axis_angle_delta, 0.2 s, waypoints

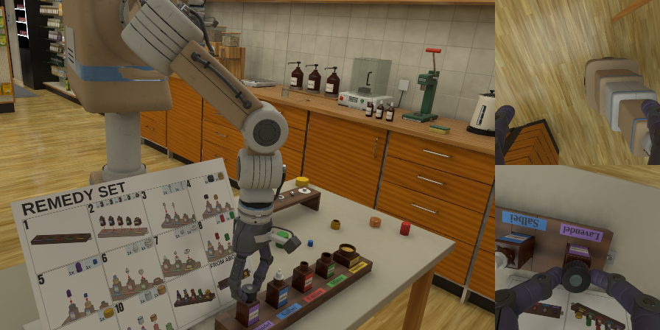R 87 -640 92, 0 0 -100, -91 -42 0, 23, tips 0 -21 145, 0 18 145. L 345 322 418, 0 0 -100, 0 -100 0, 126, tips 0 75 146, 0 -74 147. Base. Camera -230 -1170 547, 46 82 -33, 88 -47 6

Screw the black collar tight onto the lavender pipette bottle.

right position: 0.0 0.0 0.0; rotation: 0.00 0.00 -1.00 20.5; gripper: 0.9; thumb: 0.0 1.4 -0.5; index: 0.0 -2.0 -0.8
left position: 0.0 0.0 0.0; rotation: -0.62 -0.79 0.05 0.1
base: 0.0 0.0 0.0
